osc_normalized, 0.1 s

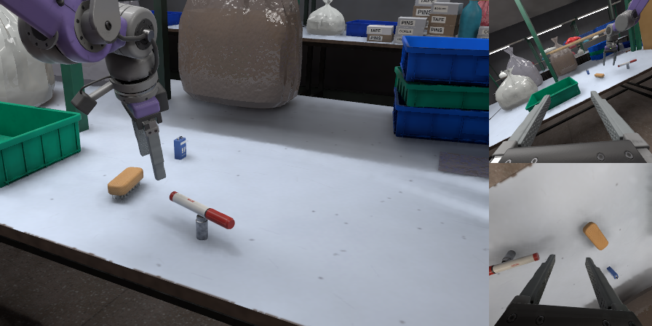R 437 -579 93, 32 -15 -93, 93 21 29, 60. L 395 24 218, 56 -83 -9, -81 -51 -29, 80. Camera -337 -491 389, 89 -29 -36, -31 -95 1

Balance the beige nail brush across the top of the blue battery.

[0.043, 0.022, -0.003, -0.064, -0.005, 0.101, -0.50, 0.000, 0.000, 0.000, 0.000, 0.000, 0.000, -1.00]
